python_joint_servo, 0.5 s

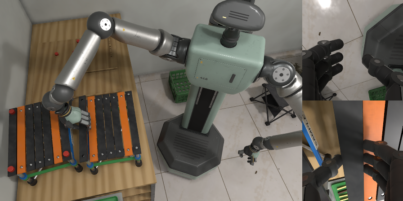R joints -33 136 0 82 -55 56 -9, 485 -530 1077, -10 20 -97, -46 86 22, 28, tips 0 -23 144, 23 22 146, 0 22 146, -23 22 146. L joints 40 55 -132 95 -4 -31 -155, 154 354 534, 0 0 -100, 0 -100 0, 30, tips 0 25 145, 23 -23 146, 0 -23 146, -23 -23 146. Torso joints 755. Base. Camera 848 -80 2050, -51 -17 -84, -31 95 0
right.servo_j([-0.568, 2.378, 0.003, 1.424, -0.967, 0.970, -0.161])
right.gripper.move(0.028)
right.move_thumb(0.000, -0.023, 0.144)
right.move_index(0.023, 0.022, 0.146)
right.move_middle(0.000, 0.022, 0.146)
right.move_ring(-0.023, 0.022, 0.146)
left.servo_j([0.706, 0.960, -2.298, 1.658, -0.074, -0.539, -2.711])
left.gripper.move(0.030)
left.move_thumb(0.000, 0.025, 0.145)
left.move_index(0.023, -0.023, 0.146)
left.move_middle(0.000, -0.023, 0.146)
left.move_ring(-0.023, -0.023, 0.146)
torso.move(0.755)
base.move(0.000, 0.000, 0.000)

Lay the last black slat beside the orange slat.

right.servo_j([-0.579, 2.369, 0.009, 1.427, -0.958, 0.957, -0.155])
right.gripper.move(0.013)
right.move_thumb(0.000, -0.003, 0.137)
right.move_index(0.023, 0.011, 0.143)
right.move_middle(0.000, 0.011, 0.143)
right.move_ring(-0.023, 0.010, 0.143)
left.servo_j([0.706, 0.960, -2.298, 1.658, -0.075, -0.539, -2.710])
left.move_thumb(0.000, 0.024, 0.144)
